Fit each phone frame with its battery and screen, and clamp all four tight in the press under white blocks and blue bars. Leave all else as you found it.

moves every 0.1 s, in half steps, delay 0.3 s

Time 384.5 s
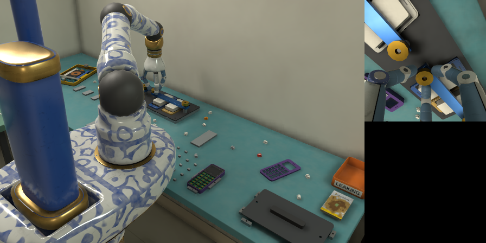C531 R470668589500600500595500468036t500474646i521512646m477515647e449575517

R498500496m500499500
R497496495t500496500i504502500m496502500
R498480496500498500500t500490500i509505500m492505500
R500458496500494500500t500485500i513507500m487507500
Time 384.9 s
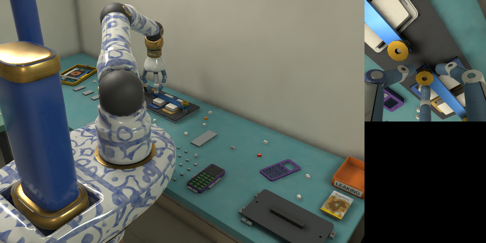C531 R470668589500600500595500468040t500472646i524514646m476515646e449575517

R499432489500486500500t500484500i514508500m486508500
R499414479498478501500
R500412462498474501500
R498422445500474500500
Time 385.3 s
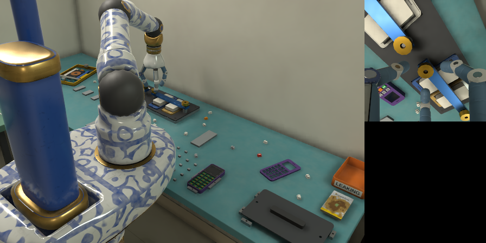C531 R470662588500600500596500471063t500460646i534519646m466520646e448572516

R496440427500474500500
R494462414497474499500
R495482407497472499500e482432440
R495494402497472499500
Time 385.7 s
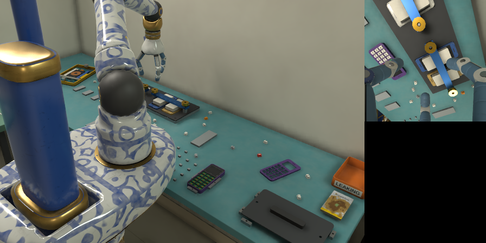C531 R470645579499600501599501490079t500452646i541524646m459524646e446556508

R494498401497474499500
R495500402497474499500
R496500418498478501500
R496500437498484501500
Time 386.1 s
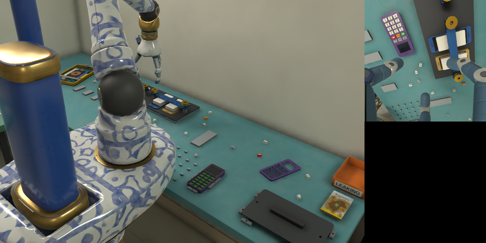C531 R468641557500600500599500512079t500452646i541524646m459524646e443537491

R500500467497492499500
R499500489
hold
R500500500
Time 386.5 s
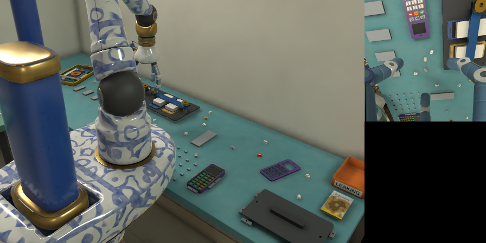C531 R468641543499600500597501524079t500452646i541524646m459524646e445530483

hold
hold
hold
hold
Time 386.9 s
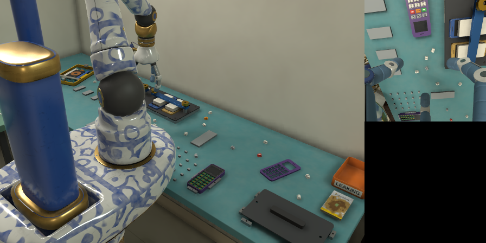C531 R468641543500600499597500524079t500452646i541524646m459524646e445530483

hold
hold
hold
hold
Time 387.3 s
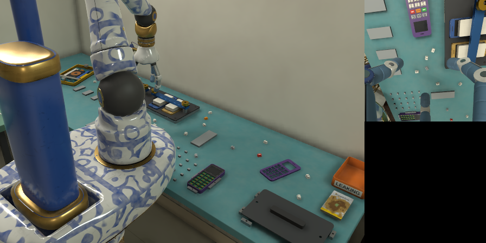C531 R468641543500600499597500524079t500452646i541524646m459524646e445530483

hold
hold
hold
hold
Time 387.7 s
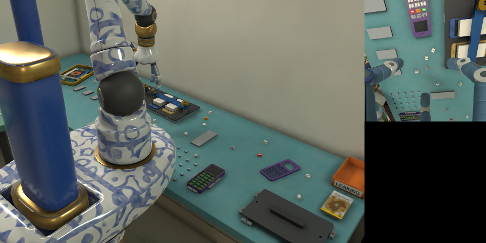C531 R468641543500600499597500524079t500452646i541524646m459524646e445530483

done
